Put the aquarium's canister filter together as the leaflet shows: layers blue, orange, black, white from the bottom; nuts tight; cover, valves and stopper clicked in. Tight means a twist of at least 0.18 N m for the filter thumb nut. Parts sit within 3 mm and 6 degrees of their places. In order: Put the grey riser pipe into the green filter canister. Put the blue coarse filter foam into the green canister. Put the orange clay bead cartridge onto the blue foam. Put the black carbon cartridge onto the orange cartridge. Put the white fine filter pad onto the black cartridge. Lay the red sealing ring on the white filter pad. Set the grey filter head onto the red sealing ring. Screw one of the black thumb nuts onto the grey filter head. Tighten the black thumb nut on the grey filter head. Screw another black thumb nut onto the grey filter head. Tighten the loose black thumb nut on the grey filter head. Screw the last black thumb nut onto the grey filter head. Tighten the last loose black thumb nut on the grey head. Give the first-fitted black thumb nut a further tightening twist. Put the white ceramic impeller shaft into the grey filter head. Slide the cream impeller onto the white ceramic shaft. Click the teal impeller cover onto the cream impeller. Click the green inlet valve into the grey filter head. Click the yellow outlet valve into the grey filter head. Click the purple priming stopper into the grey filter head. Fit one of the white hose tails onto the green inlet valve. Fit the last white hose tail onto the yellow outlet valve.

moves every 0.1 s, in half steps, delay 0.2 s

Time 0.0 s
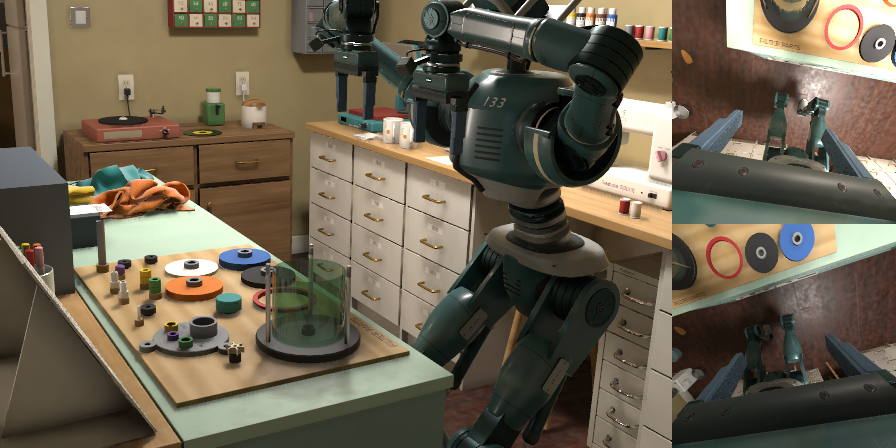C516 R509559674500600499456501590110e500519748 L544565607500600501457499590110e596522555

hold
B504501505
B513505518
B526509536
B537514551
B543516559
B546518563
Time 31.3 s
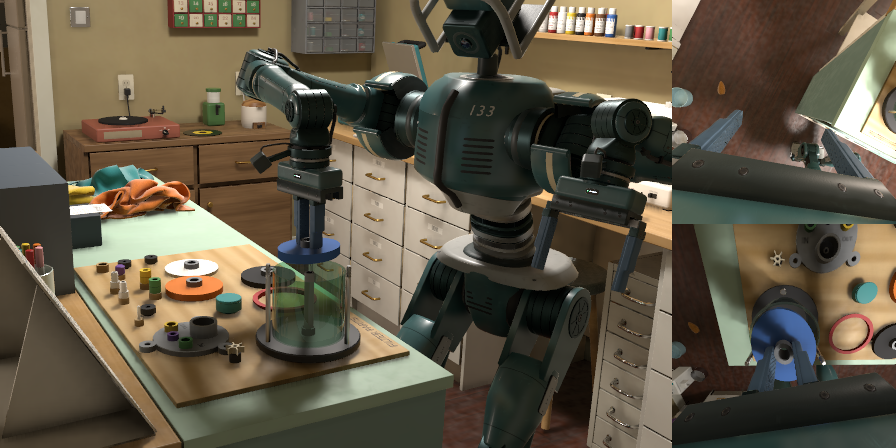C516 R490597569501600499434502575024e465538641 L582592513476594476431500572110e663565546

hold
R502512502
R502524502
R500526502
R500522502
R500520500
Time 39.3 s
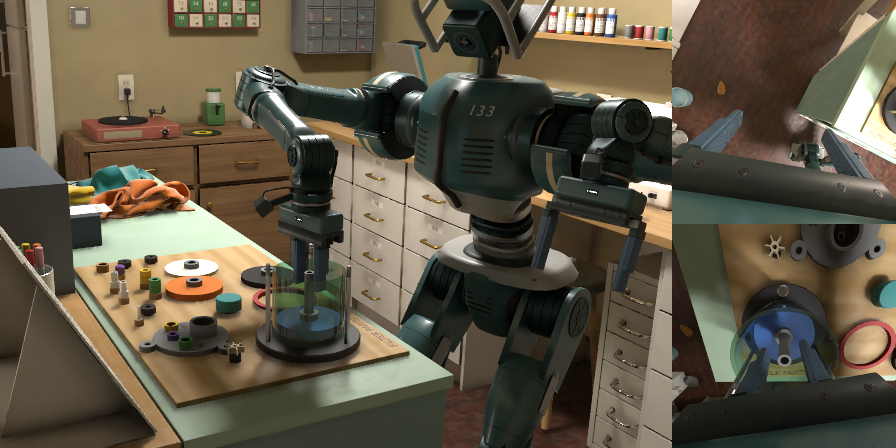C516 R489610570500600499434501575042e464542640 L582592513476594476431500572110e663565546

R462466537
R450492551502498500500
R441514561502498500503
R436528564500498500500
R430536568500498500500
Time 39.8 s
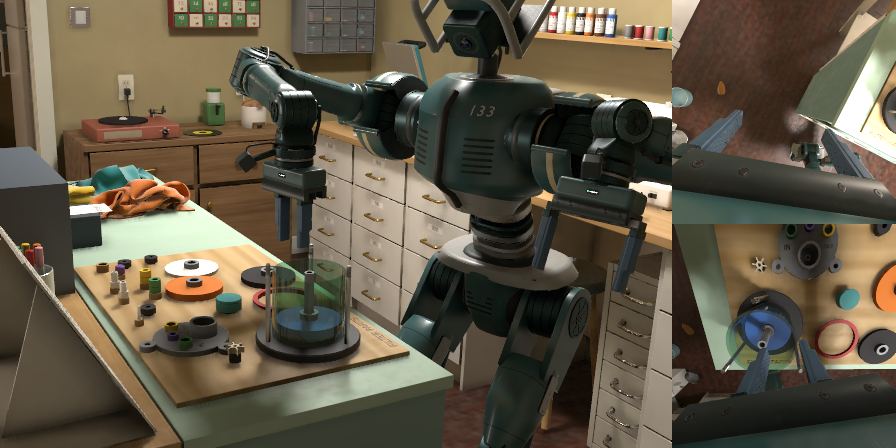C516 R480599580500600499433501574042e458539654 L582592513476594476431500572110e663565546

R432538568502498500500
R432536568502498500500e481516570
R430536568502496502500
R432536568500496502504
R432536568
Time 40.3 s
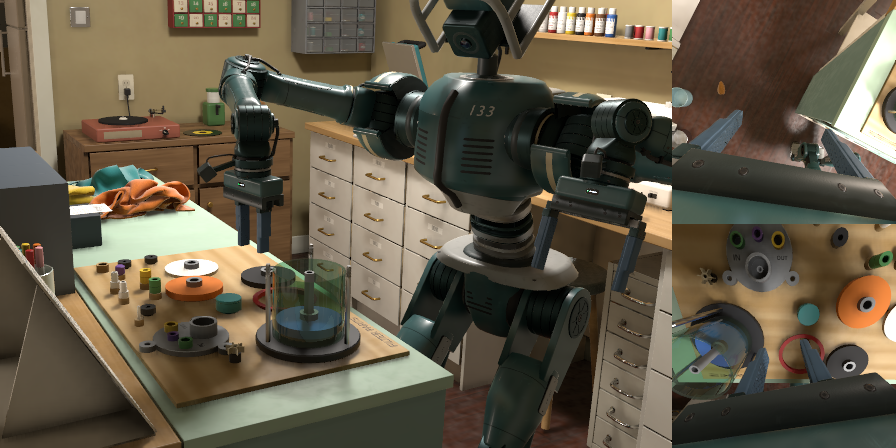C516 R462608597500600500432501573045e452543670 L582592513476594476431500572110e663565546

R432536568502498500505
R430536568
R436536566e503516554
R443534558500498500500e504514546
R455528544e503512532 Le500504500
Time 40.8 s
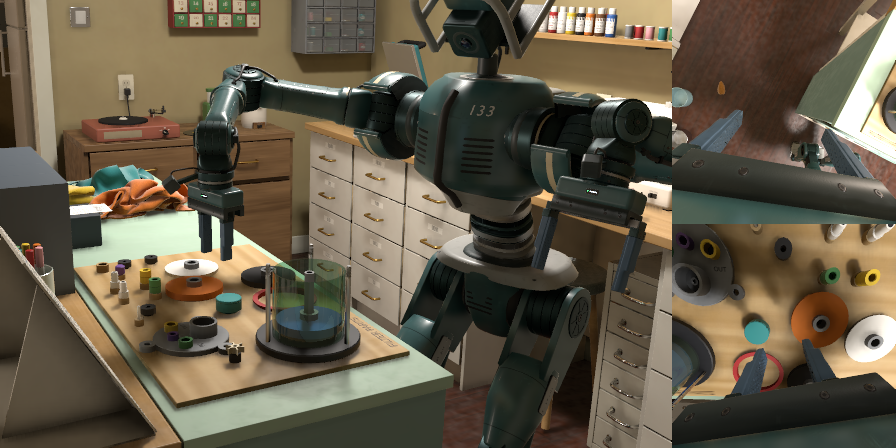C516 R442619617500600500430500571050e450551692 L582592513476594476431500572110e663565546

R472524529
R486518514
hold
hold
hold
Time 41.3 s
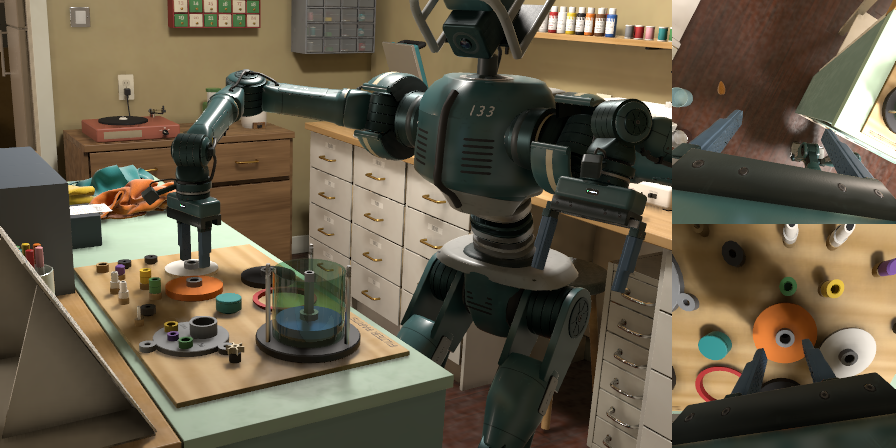C516 R433625626500600500429500570050e451553697 L582592513476594476431500572110e663565546

hold
R500518500500498502497
R498536500
R498540500
R500534500
R500524500
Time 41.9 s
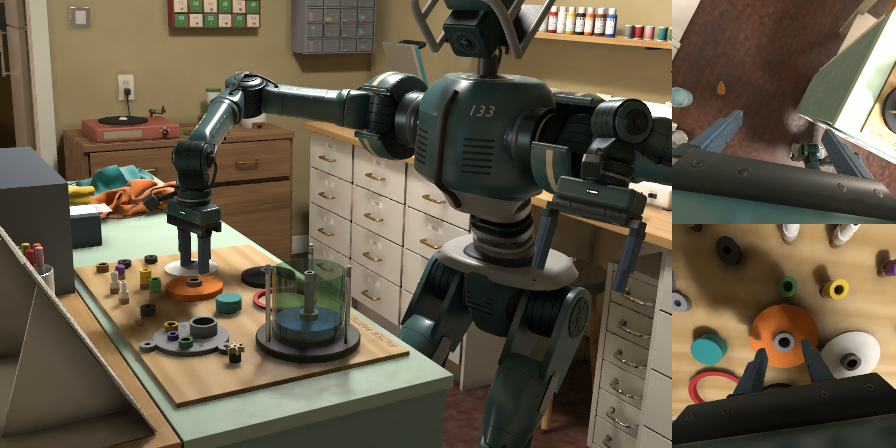C516 R433631626499600500429499570047e450555696 L582592513476594476431500572110e662565546

R500516500
hold
hold
R500500500500500500477
hold
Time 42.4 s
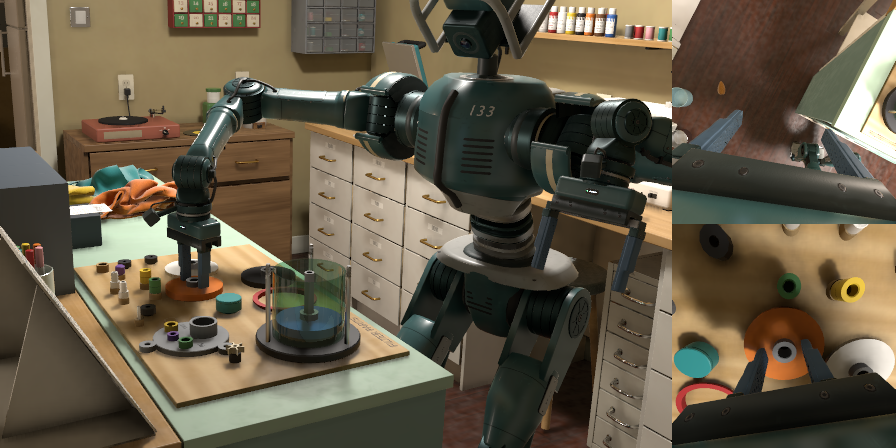C516 R433635626499600500429499570047e450557695 L582592513476594476431500572110e662565546

hold
hold
hold
hold
hold
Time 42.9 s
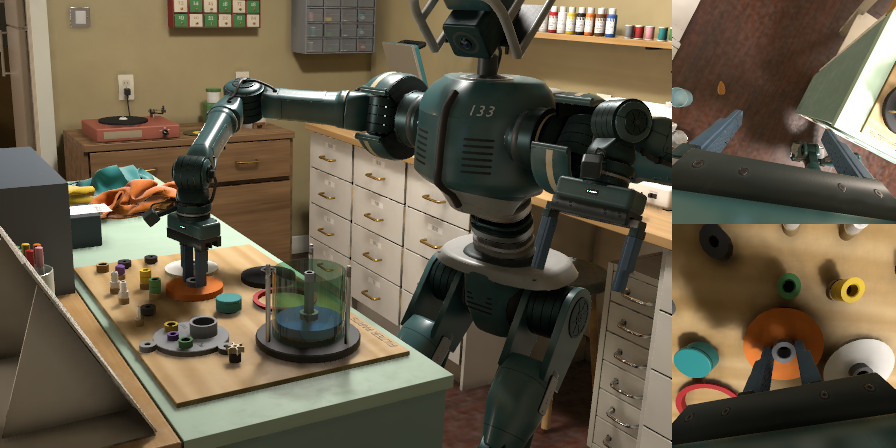C516 R433635626499600500429499570030e450557695 L582592513476594476431500572110e662565546

hold
R500480500
R500456498
R501428496
R509410490
R521406478e503464491
R534414464e502460477
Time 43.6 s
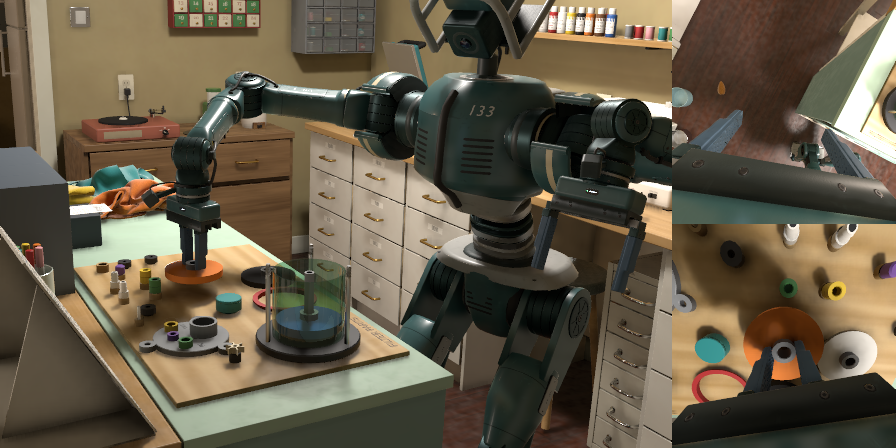C516 R433624625499600500428500570030e451554696 L582592513476594476431500572110e662565546

R552432449
R563452439
R568466432
R571474429500502498500
R571476427e506478428
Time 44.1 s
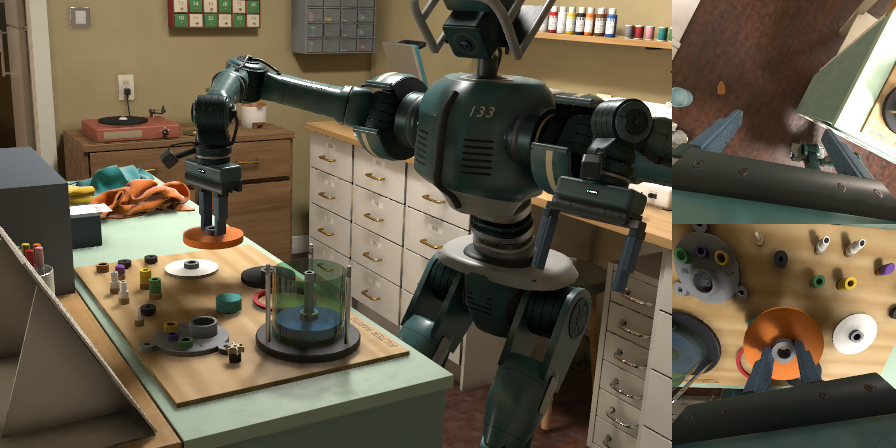C516 R446605613499600500428499570030e451545689 L582592513476594476431500572110e662566546

R571478429e512474427
R573476427e516476426
R571476427e522478423
R571474429
R571476429
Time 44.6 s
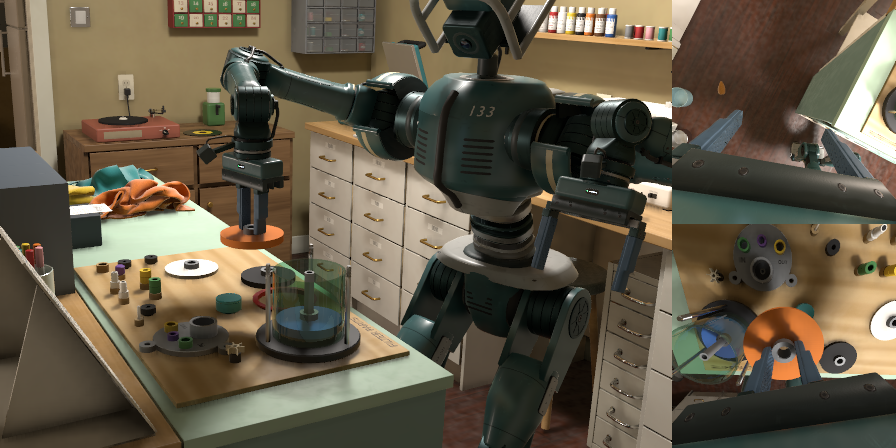C516 R466598593500600501429499570030e453539668 L582592513476594476431500572110e662565546

R571480429498502500500
R568484434
R558492446
R542504460
R522516476
